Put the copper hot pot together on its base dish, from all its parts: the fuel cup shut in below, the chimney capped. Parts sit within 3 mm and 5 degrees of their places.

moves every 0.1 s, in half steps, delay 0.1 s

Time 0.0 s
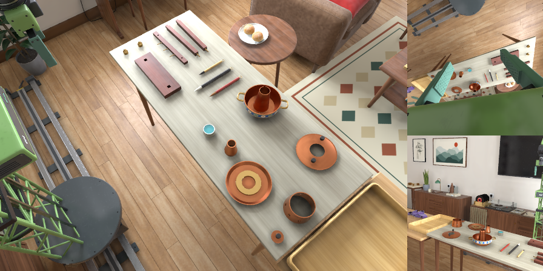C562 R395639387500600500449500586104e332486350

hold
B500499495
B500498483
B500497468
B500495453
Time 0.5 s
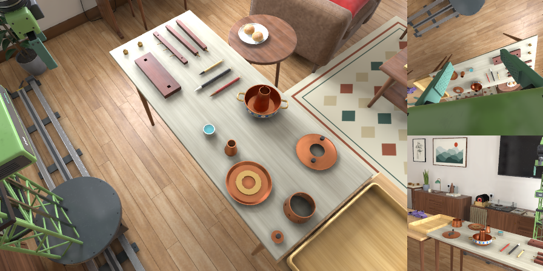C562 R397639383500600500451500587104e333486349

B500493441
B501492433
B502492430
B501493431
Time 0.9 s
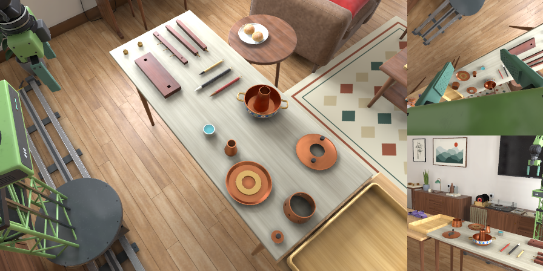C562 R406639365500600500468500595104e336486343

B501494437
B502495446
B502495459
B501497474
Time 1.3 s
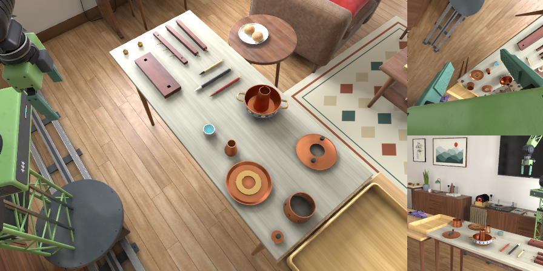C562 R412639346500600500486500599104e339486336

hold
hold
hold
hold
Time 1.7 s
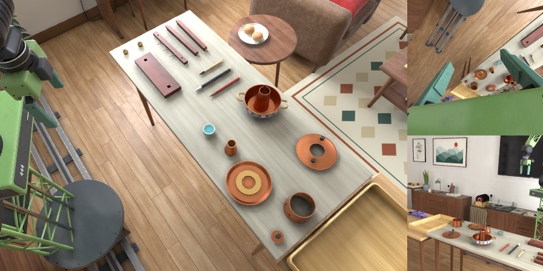C562 R413639342500600500488500599104e340486334

hold
hold
R505504498497496501500
R512508492495490502500
R524516488490482505500
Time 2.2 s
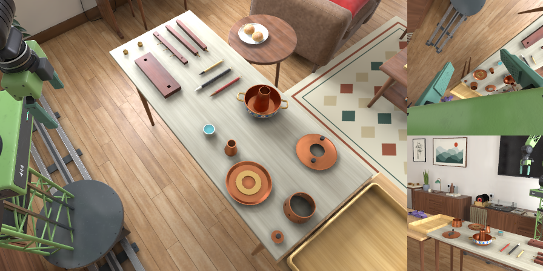C562 R413640342499600499486501599104e341486335

R533522483484476507500
R542528480482470508500
R547530480480468507500
R547528480480468507500
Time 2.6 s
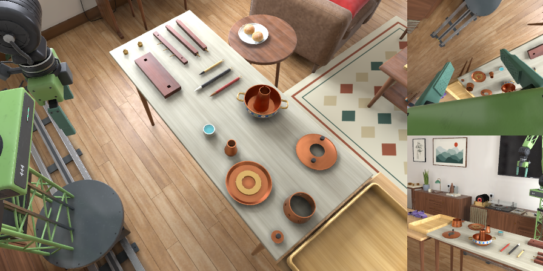C562 R421645338495599487467511594104e354488337

R550528483483466506500
R553530484483466506500
R555532485483466506500
R556532488483466506500
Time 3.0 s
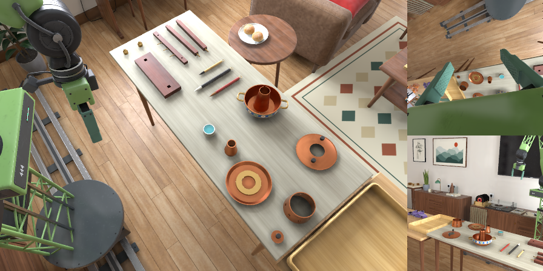C562 R432651334496596472444521580104e372492341

R557532490483466506500
R560534494483466506500
R561536498484466507500
R562536501485466505500
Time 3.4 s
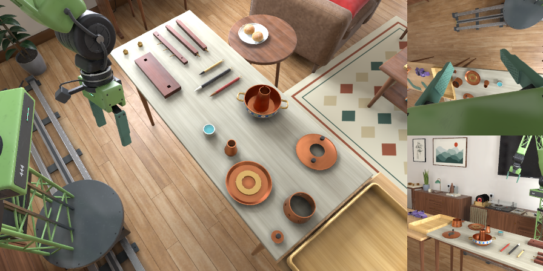C562 R445658332499592460425526560104e390497346

R561536502485464505500
R564540506485464505500
R565542510485464505500
R563542514487464506500
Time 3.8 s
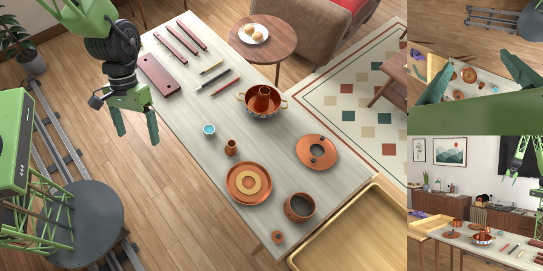C562 R459667333507587451411527535104e406505352

R563544516487464506500
R565548521488464504500
R565550525488464504500
R562550528490462505500
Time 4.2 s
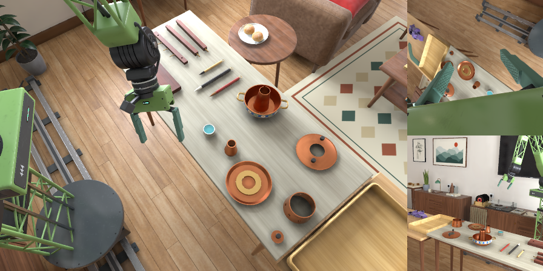C562 R473677337518582446404525507104e421515359

R559552530490462505500
R559556536490462505500
R558560540492464505500
R554560543492464505500
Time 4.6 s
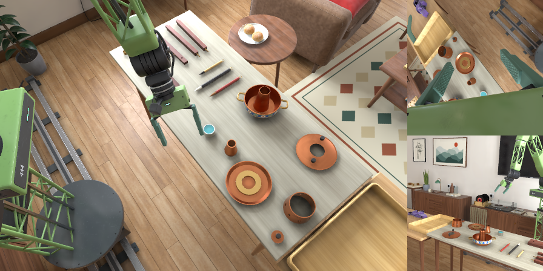C562 R486689345529579446405521478104e435526367

R552562544492462505500
R547566550492462505500
R544568552494462504500
R541570555494462504500
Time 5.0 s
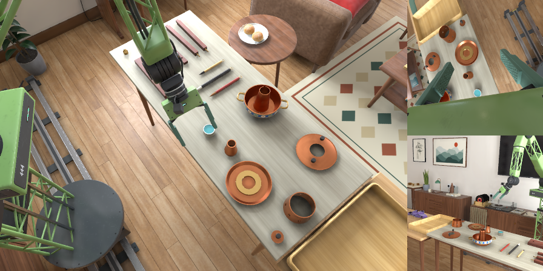C562 R496703355540577451414514451104e446539376

R538572558493462506500
R534576561495462507500
R530578561496462505474
R523580563498462506500
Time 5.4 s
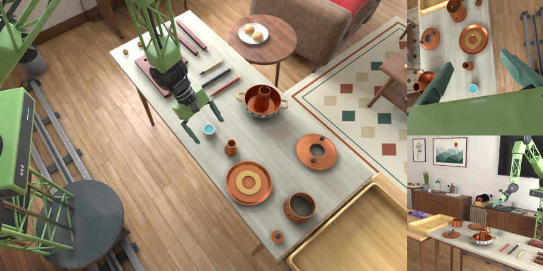C562 R504719367549577460430508429104e456553385

R517584567497462507500
R512588567497462507500
R508590568498460506500
R501594569500462506500
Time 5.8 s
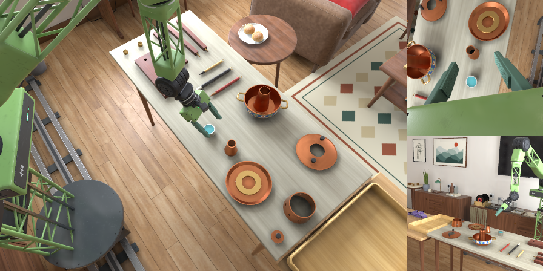C562 R508738382555579473453502412078e464570394

R497594568500464506500
R493594562500466506500
R490592554500468506500
R491580539500478504500
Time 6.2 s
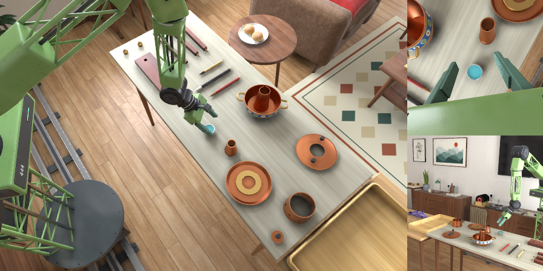C562 R507758395556582487478500402078e471588403

R494566521501488503500
R497548507
R499530502502498501500
R499514502
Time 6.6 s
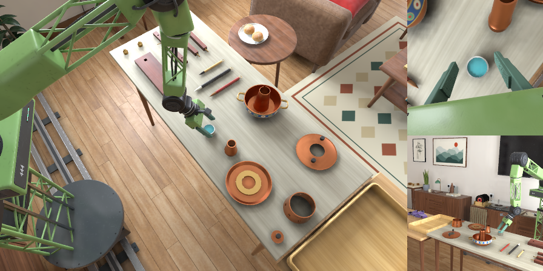C562 R506771400556583492486500401078e475602407

hold
hold
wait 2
R498508499
R496518499
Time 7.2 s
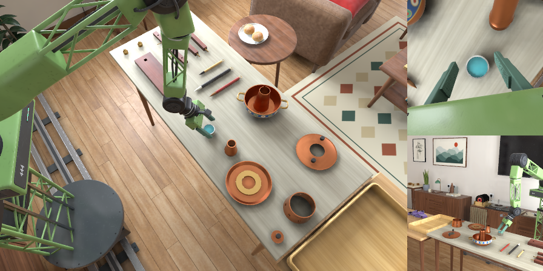C562 R505772400555583493486500401078e476604407

R496522499
R498520499500500500482
R498516499
R498514499
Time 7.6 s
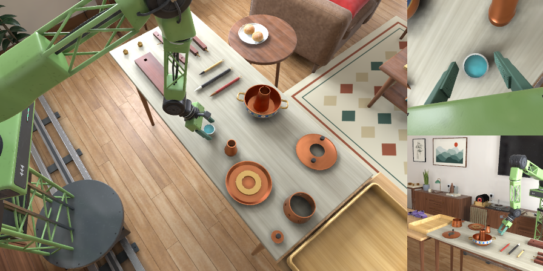C562 R505776400555583492486500401075e477608408

R500508500
hold
hold
R500500500500500500488
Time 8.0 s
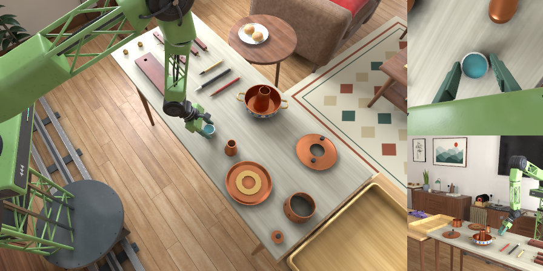C562 R505778400555583492486500401060e477610408

hold
hold
hold
hold
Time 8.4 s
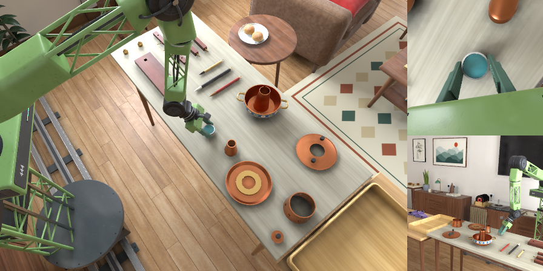C562 R505778400555583493486500401051e477610408

R500500500500500500497
R500500500500500500497
R500500500500500500497
R500500500500500500497
R500496500
R500490500
R498476495
R495462485500502500500
R496454460500506500500
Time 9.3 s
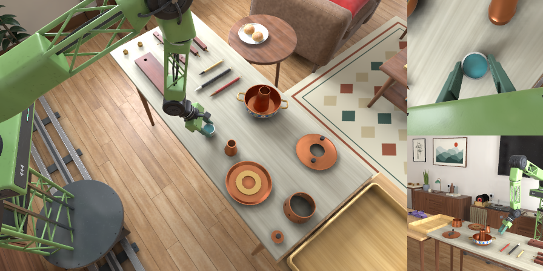C562 R505776399555583493486500401051e477608408

R500454427500512500500
R510462403500516500500
R524470395500516500500
R536480396500516500500
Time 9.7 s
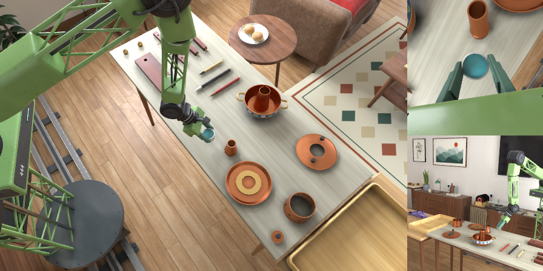C562 R505766385555583488479500402051e479598396

R548486399500518500500
R559490403498518499500
R569494411498516499500
R575500418500514500500
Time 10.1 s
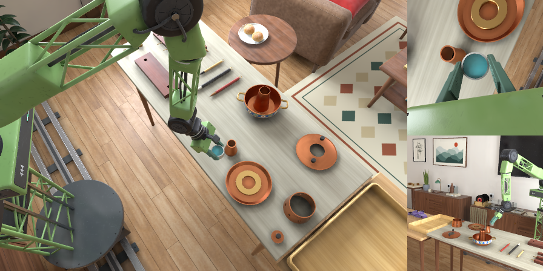C562 R515763363553583481467500406051e484595376

R582504422500512500500
R583510429500510500500
R581514441500510500500
R569520454500508500500
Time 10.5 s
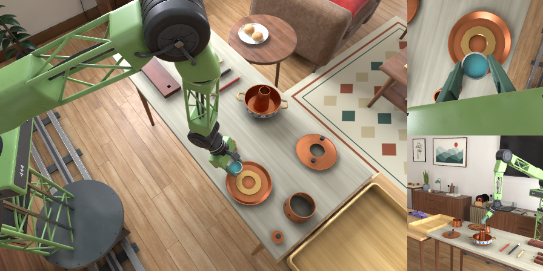C562 R532764347550583477458500409051e489596360

R553528469
R533532483498502499500
R516524493
R503514499
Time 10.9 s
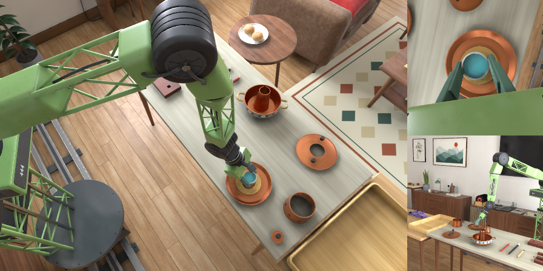C562 R544770339549583474454500411051e492603353

R498506499
hold
R499500502
hold
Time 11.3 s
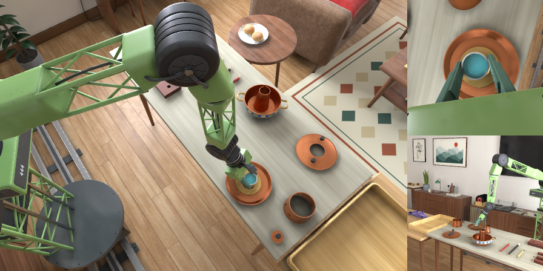C562 R545772339549583474454499411051e493605353

hold
hold
hold
R498504499503500499500
R496508500
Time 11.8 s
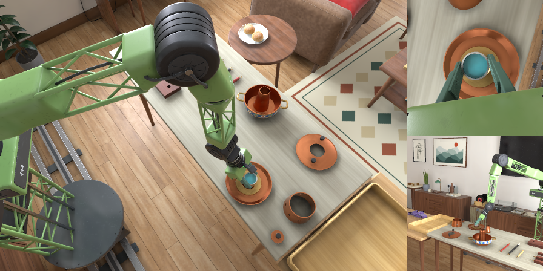C562 R545772339550583474454500411051e493605353

R496512499
R497514501
R500514500
R500514500
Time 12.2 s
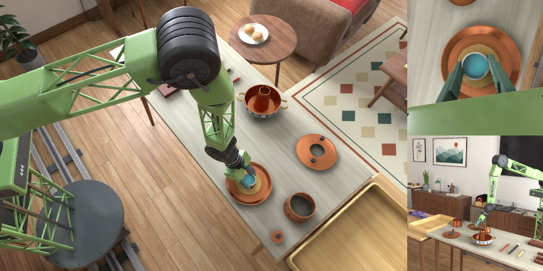C562 R544775339550583475454501411051e493608353

R500512500
R500508500
R500504500
hold
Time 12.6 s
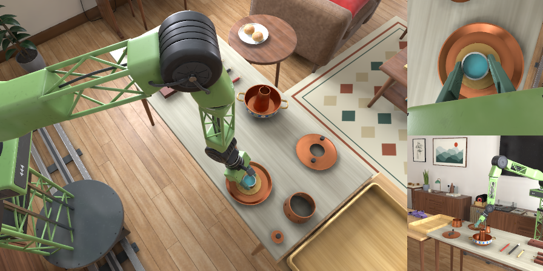C562 R544777339550583475454501411051e494610353

hold
hold
R500500500500500500515
hold
hold
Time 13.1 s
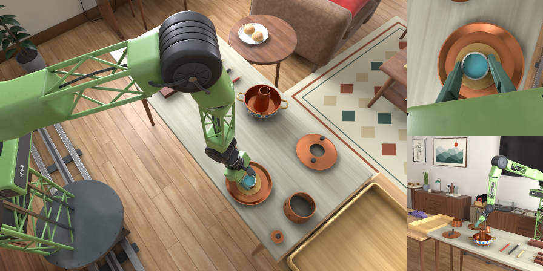C562 R544777339550583475454501411056e494610353

hold
R499494502
R499484502
R503466499
